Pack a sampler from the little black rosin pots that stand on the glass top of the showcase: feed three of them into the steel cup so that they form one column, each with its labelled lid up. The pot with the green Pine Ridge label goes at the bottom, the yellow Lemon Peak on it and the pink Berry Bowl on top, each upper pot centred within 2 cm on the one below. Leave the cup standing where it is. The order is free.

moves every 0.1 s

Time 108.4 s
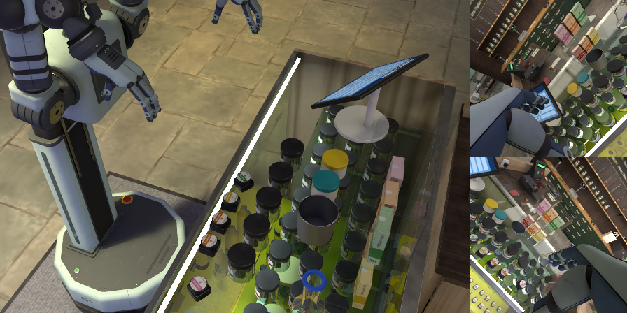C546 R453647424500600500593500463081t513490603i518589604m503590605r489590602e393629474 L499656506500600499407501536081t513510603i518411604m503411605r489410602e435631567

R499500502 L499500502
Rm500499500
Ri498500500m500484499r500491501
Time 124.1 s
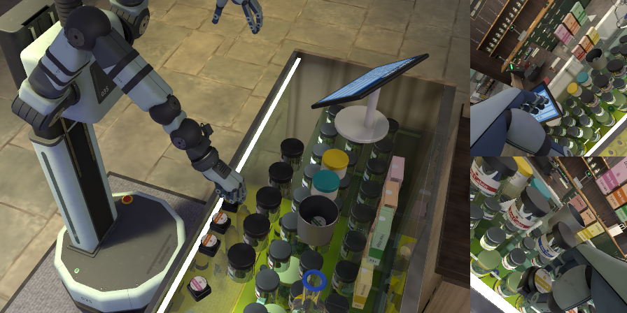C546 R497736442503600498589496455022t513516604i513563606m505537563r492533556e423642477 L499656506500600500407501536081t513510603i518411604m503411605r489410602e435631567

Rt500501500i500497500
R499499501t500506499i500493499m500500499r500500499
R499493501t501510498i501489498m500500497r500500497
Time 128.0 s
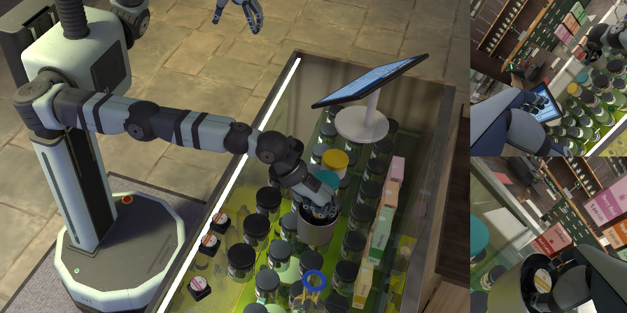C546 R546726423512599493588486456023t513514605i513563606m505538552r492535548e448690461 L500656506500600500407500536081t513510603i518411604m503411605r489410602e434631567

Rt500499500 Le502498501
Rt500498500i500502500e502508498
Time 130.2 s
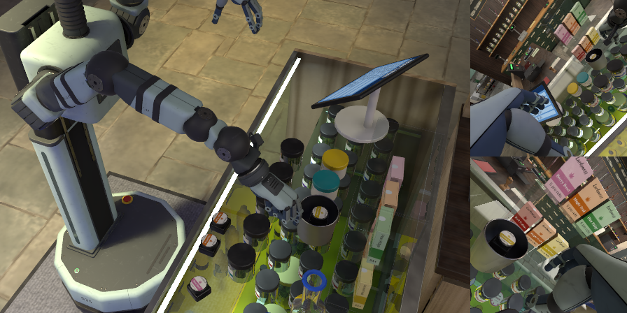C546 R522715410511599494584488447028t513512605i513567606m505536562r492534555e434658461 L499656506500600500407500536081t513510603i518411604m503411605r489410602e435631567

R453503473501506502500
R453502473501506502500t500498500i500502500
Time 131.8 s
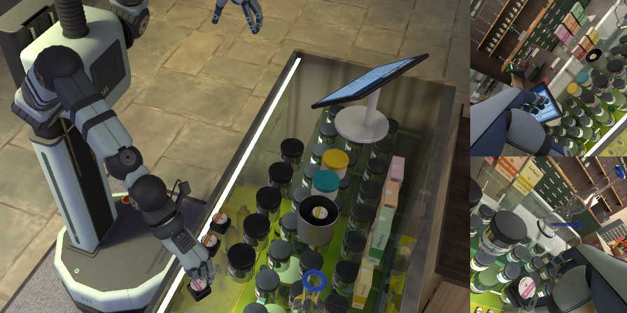C546 R480726385504600496573495432033t512508605i513571606m505536562r492534555e414647450 L499656506500600500407501536081t513510603i518411604m503411605r489410602e435631567

R500514500t500501500i500499500
R500517500t500503500i500498500
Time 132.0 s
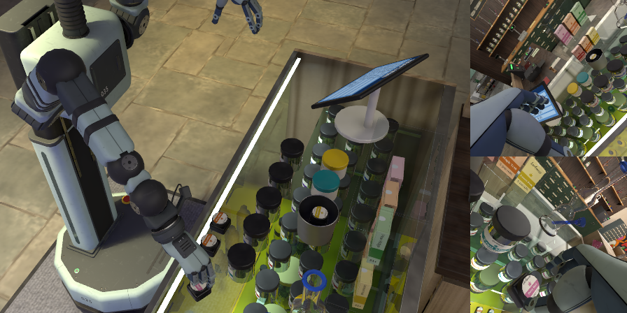C546 R480729385504600497573495432033t512508605i513571606m505536562r492534555e415648449 L499656506500600500407501536081t513510603i518411604m503411605r489410602e435631567

R499517501t500507500i500493500m500500498r500500498
R499515501t500502500i500499500m500500501r500500501
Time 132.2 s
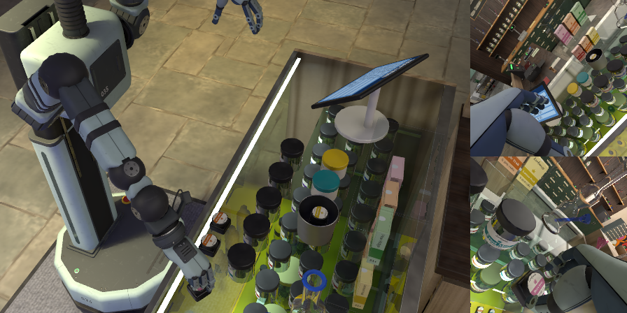C546 R480733384504600497573495432027t513512605i513567606m505536561r492534554e416650448 L499656506500600500407500536081t513510603i518411604m503411605r489410602e435631567

R499512502t500502500i500498500m500500501r500500501
R500507502t500507499i500493499m500500499r500500499
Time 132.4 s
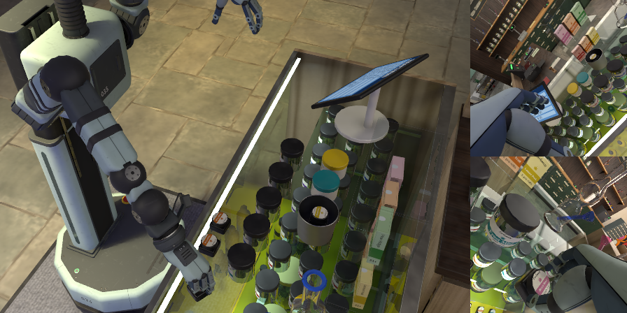C546 R480735384504600497573495432027t513512605i513567606m505536562r492534556e417651447 L499656506500600500407500536081t513510603i518411604m503411605r489410602e435631567

R500504502t500502500i500496500m500501500r500499500
Rt500504500i500495500m500500501r500500501
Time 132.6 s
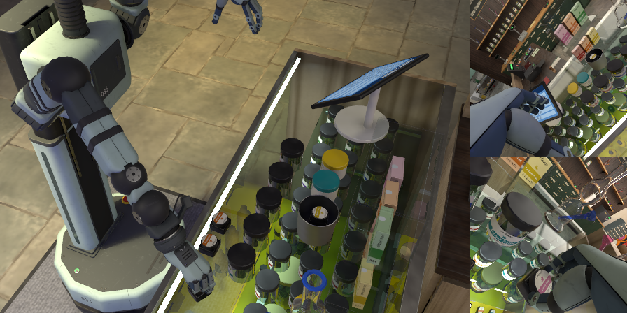C546 R480736384504600496573495432023t513515605i513564605m505537562r492533555e417651447 L499656506500600500407501536081t513510603i518411604m503411605r489410602e435631567

R499500501t500501500i500498500m500500501r500500501
Rt500506499i500494499m500500499r500501499
Rt501510498i501490498m500500497r500500497
R499499501t501511498i501489498
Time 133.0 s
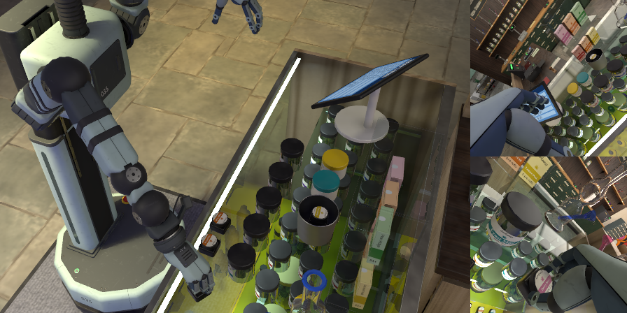C546 R480736384504600497573495432021t513516604i513562605m505537561r492534554e417651447 L499656506500600500407501536081t513510603i518411604m503411605r489410602e435631567

R499492502t500512498i501488498m500500497r500500498
R499483502m500500497r500500498
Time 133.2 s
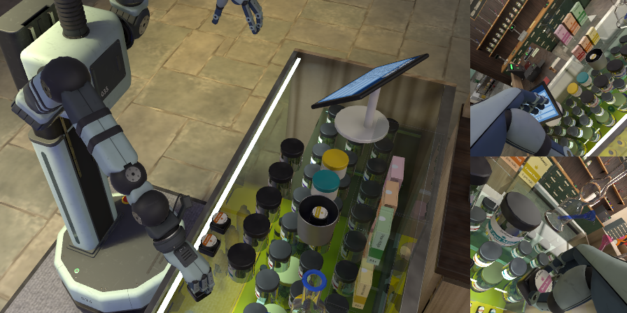C546 R480735384504600497573495432020t513517604i513562605m505537559r492534553e417651447 L499656506500600500407500536081t513510603i518411604m503411605r489410602e435631567

R499471502r500500498
R501462503t501512498m500500497r500500498
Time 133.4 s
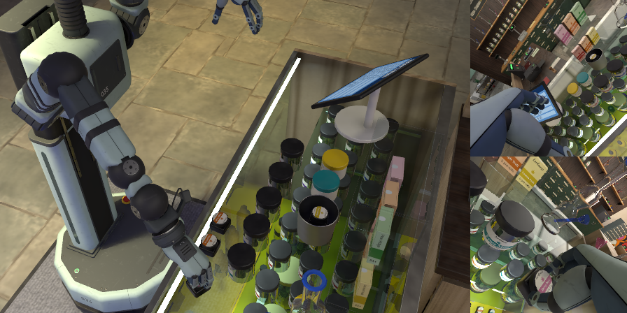C546 R480729384504600496573495432020t512516604i512562605m505537557r492534552e415648449 L499656506500600500407500536081t513510603i518411604m503411605r489410602e435631567

R508456507
R517457512m500500498r500500498
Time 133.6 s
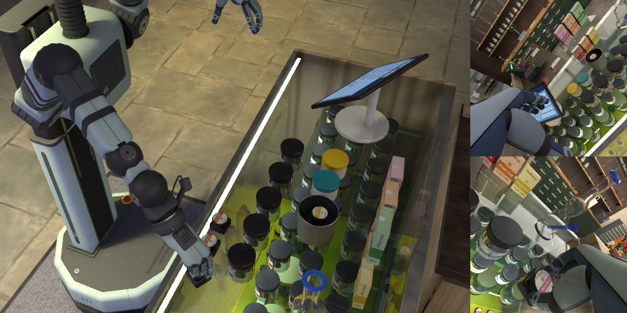C546 R482720385504600497573495432020t512517604i512562605m505537556r492534551e414645451 L499656506500600500407501536081t513510603i518411604m503411605r489410602e435631567

R529468520498496498500m500500498r500500498
R538482526497493497500
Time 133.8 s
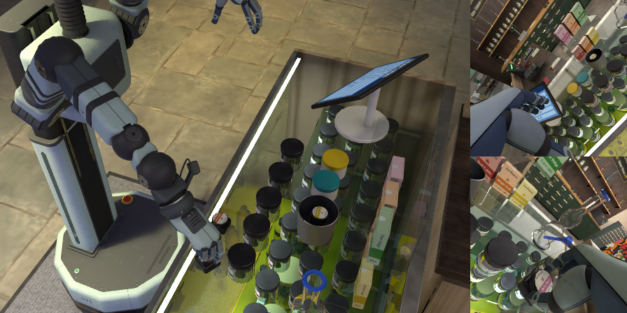C546 R488712389505600496575493434020t512517604i512562605m505537555r492534549e415644454 L499656506500600500407501536081t513510603i518411604m503411605r489410602e435631567

R543493528498492497500
R545498529498492497500m500501499r500501499
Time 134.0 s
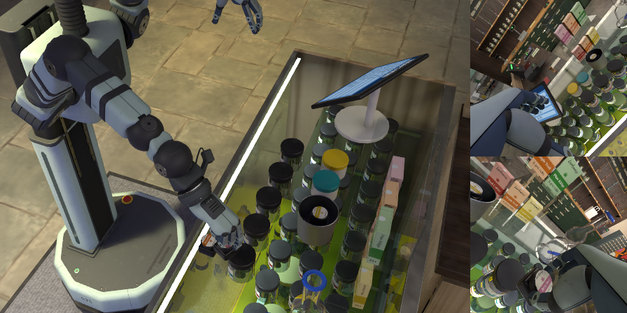C546 R498710395508600494578491439020t512517604i512562605m505537554r492534549e419646456 L499656506500600500407501536081t513510603i518411604m503411605r489410602e435631567

R545499529498493497500
R544499529498493497500
